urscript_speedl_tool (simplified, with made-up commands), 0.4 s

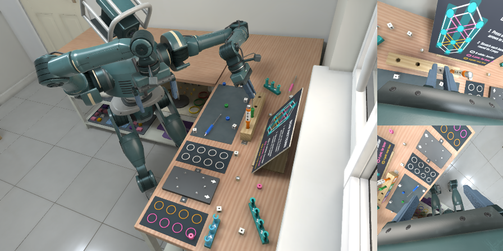R -173 538 688, 0 100 0, -88 0 -47, 110. L 175 706 887, 42 87 -27, -40 -9 -91, 16. Base. Camera 1638, -9 69 72, 99 13 0

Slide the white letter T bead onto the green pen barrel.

right: speedl(in_tool([0.000, 0.000, 0.000, 0.00, 0.00, 0.00]), a=5)
right: rq_move(0)
left: speedl(in_tool([-0.036, 0.003, 0.082, 0.20, -0.22, 0.10]), a=5)
left: rq_move(255)
set_base([0.000, 0.000, 0.000])
